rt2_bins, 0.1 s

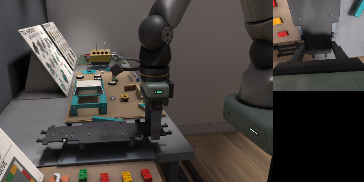R 446 145 58, 2 0 -100, -5 -100 0, 74. Base. Camera 581 687 323, -17 -94 -30, -98 17 0

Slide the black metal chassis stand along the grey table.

0 120 129 128 128 128 126 108 128 128 128
